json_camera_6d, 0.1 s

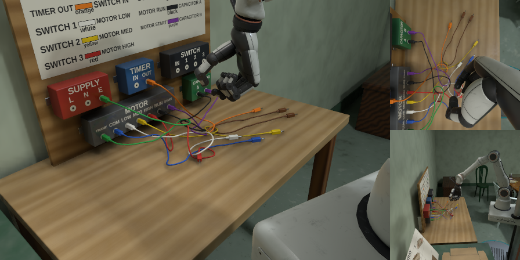R 30 -102 856, -72 61 32, 66 47 58, 10, tips 24 44 154, 25 89 157, 9 62 105, -14 57 94, -30 55 84. Base. Camera 497, -4 -88 -48
{"arm": {"position": [0.030, -0.102, 0.856], "rotation": [-0.203, -0.636, 0.745, 0.659, 0.474, 0.584], "gripper": 0.010, "thumb": [0.024, 0.044, 0.154], "index": [0.025, 0.089, 0.157], "middle": [0.009, 0.062, 0.105], "ring": [-0.014, 0.057, 0.094], "little": [-0.030, 0.055, 0.084]}, "base": [0.000, 0.000, 0.000]}

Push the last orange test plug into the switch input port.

{"arm": {"position": [0.055, -0.112, 0.894], "rotation": [-0.115, -0.637, 0.762, 0.770, 0.427, 0.473], "gripper": 0.010, "thumb": [0.024, 0.045, 0.154], "index": [0.024, 0.089, 0.156], "middle": [0.009, 0.062, 0.105], "ring": [-0.014, 0.057, 0.094], "little": [-0.030, 0.056, 0.084]}, "base": [0.000, 0.000, 0.000]}
